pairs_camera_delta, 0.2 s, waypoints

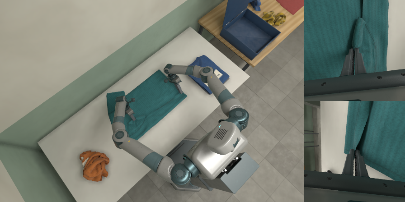R 264 -81 1734, 47 74 48, -47 -25 85, 5. L -158 154 1641, 29 60 74, 61 48 -63, 4. Base. Camera 2425, -1 -35 -94

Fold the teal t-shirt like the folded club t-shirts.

R: position x=-1 y=+1 z=+1 rotation rx=+0.0 ry=+0.0 rz=-0.2 grip=+1 | L: position x=-1 y=+1 z=+3 rotation rx=+0.0 ry=-0.3 rz=+0.1 grip=+2 | base forward=+0 left=+0 turn_left=+0.0
